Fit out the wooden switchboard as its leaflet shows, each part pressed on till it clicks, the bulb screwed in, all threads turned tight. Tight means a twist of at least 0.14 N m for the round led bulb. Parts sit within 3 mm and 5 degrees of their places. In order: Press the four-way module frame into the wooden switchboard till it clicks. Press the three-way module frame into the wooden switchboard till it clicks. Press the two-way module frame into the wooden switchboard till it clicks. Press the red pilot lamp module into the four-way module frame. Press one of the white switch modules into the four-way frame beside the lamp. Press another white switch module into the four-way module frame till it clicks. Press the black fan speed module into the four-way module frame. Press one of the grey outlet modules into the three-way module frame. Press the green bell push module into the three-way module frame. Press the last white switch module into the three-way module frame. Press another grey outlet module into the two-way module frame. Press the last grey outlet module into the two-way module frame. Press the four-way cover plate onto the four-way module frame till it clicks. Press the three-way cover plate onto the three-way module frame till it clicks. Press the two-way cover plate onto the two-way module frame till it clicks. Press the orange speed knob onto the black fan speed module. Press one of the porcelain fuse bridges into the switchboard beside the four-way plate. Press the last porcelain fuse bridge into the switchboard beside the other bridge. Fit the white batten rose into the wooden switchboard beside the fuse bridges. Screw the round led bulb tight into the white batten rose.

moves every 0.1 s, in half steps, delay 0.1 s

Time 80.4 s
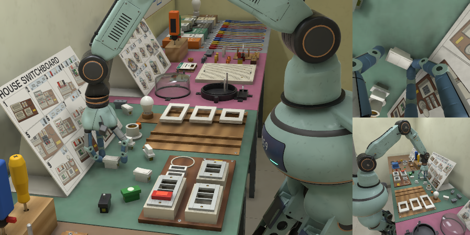C523 R446646529500600500403500525037t500440647i508505646m491505646e504519534

hold
Rt500507500
Rt500510500m500499500
Rt500512500i501498500m501498500
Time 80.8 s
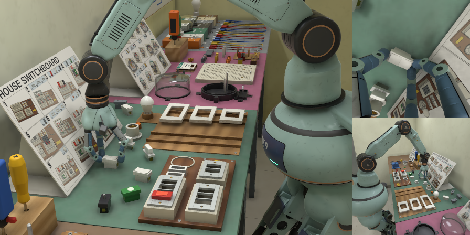C523 R446646529500600500403500525032t500449646i508506647m491506647e504519534

Rt500512500i501496500m501496500
Ri501494500m501494500
Ri500492499m501491498
hold
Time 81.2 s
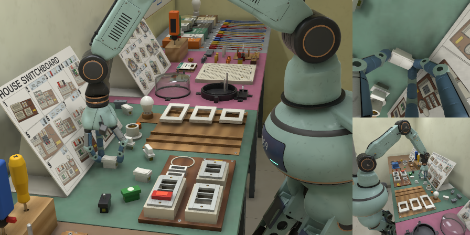C523 R447646529500600500403500525031t500452647i509507648m492507648e504518534

hold
R505478495
R511454484
R532450455500500502500
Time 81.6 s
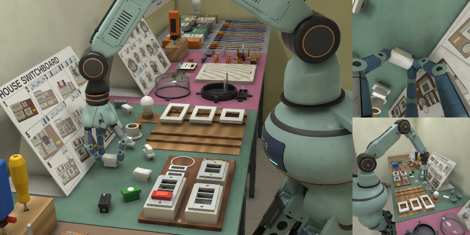C523 R447643528500600500403500525031t500451648i509506648m492506647e505517534

R555458426
R566470408500498500500
R571480403
R571486403498498500500
